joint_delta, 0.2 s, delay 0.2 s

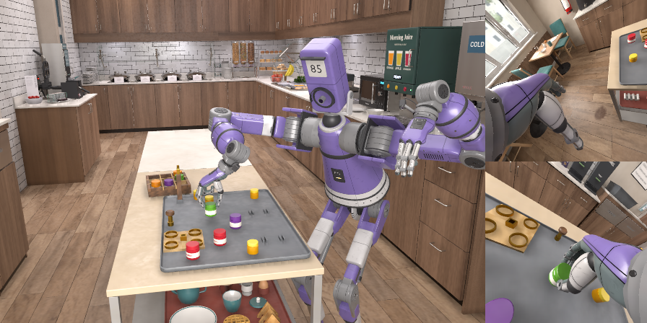R joints 139 54 -114 118 60 -93 118, 518 -267 70, 0 0 -100, 61 -79 0, 33, tips 15 22 124, 24 71 125, 6 71 125, -10 40 64. L joints 150 93 -71 118 94 -97 26, 389 392 300, 0 0 -100, -100 0 0, 96, tips 15 12 123, 21 -106 124, 4 -106 125, -13 -107 122. Torso joints 325. Base. Camera 1536 770 632, -73 -63 -27, -65 76 -2

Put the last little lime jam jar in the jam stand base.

R542596485420495548363485t501519495i499491498m500489497r500500496 L501499501499501498500500 T499 B500500500
